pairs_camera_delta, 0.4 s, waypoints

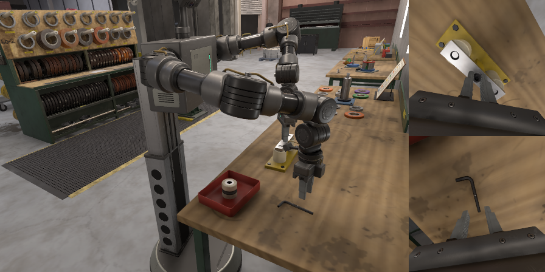R 329 182 824, 6 92 40, 70 -33 64, 34. L 363 9 1146, 6 92 40, 0 -40 92, 15. Base. Camera 592, -7 -92 -40

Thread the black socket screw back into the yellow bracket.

R: position x=+0 y=+0 z=+0 | L: position x=+1 y=+0 z=+0 rotation rx=+0.3 ry=+4.6 rz=+2.0 grip=+12 | base forward=+0 left=+0 turn_left=+0.0
